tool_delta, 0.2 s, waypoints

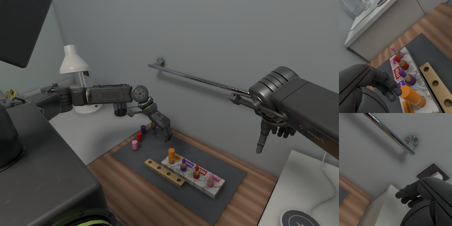R 247 345 409, 0 100 0, 72 0 70, 81, tips 13 -10 103, 18 89 104, 3 90 105, -11 90 102, -24 88 86. L -42 550 674, 1 100 1, -87 1 49, 39, tips 13 -13 105, 20 -65 105, 6 -65 106, -8 -34 55, -18 -33 49. Base. Camera 1478, -1 54 84, 100 1 0

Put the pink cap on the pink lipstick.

R501500500500500500500 L497568519500501497501t500500500i500500500m500500500r500501500l500500502 B500500500
